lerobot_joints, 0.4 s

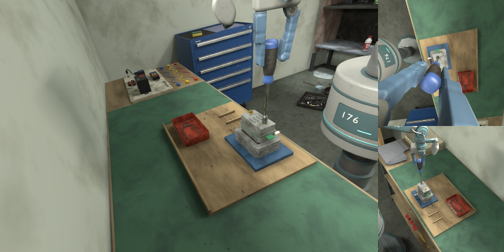R joints 11 15 102 0 62 112, 519 -92 1161, 0 1 -100, 84 -54 -1, 31. Torso joints 243. Base. Camera 862 238 1317, -29 -77 -57, -87 46 -16
{"j1.pos": 10.8, "j2.pos": 15.3, "j3.pos": 102.5, "j4.pos": 0.4, "j5.pos": 62.4, "j6.pos": 112.0, "grip.pos": 35, "t1.pos": 243.4, "forward.pos": 0.0, "left.pos": 0.0, "turn_left.pos": 0.0}

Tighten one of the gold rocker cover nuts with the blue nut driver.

{"j1.pos": 11.9, "j2.pos": 14.4, "j3.pos": 103.9, "j4.pos": 0.0, "j5.pos": 62.0, "j6.pos": 162.6, "grip.pos": 19, "t1.pos": 243.3, "forward.pos": 0.0, "left.pos": 0.0, "turn_left.pos": 0.0}
